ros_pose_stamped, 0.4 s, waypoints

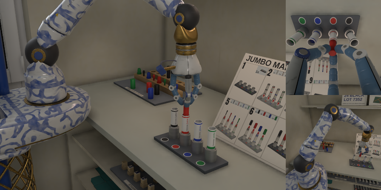R 349 -420 155, 3 -1 -100, 53 85 0, 11, tips 0 -15 146, 10 6 146, -12 7 146. Base. Camera -291 -1138 522, 53 78 -34, 83 -56 -1
pose: {position: {x: 0.3494, y: -0.4200, z: 0.1554}, orientation: {x: 0.276, y: 0.961, z: -0.002, w: 0.015}}
gripper: {position: 0.0112}
thumb: {thumb_x: 0.0000, thumb_y: -0.0150, thumb_z: 0.1456}
index: {index_x: 0.0103, index_y: 0.0056, index_z: 0.1461}
middle: {middle_x: -0.0122, middle_y: 0.0070, middle_z: 0.1458}
base: {forward: 0.0000, left: 0.0000, turn_left: 0.000}

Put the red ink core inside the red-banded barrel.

pose: {position: {x: 0.3486, y: -0.4209, z: 0.1264}, orientation: {x: 0.275, y: 0.961, z: -0.003, w: 0.016}}
gripper: {position: 0.0000}
thumb: {thumb_x: 0.0000, thumb_y: -0.0058, thumb_z: 0.1407}
index: {index_x: -0.0026, index_y: -0.0011, index_z: 0.1390}
middle: {middle_x: -0.0009, middle_y: -0.0006, middle_z: 0.1388}
base: {forward: 0.0002, left: 0.0000, turn_left: 0.000}
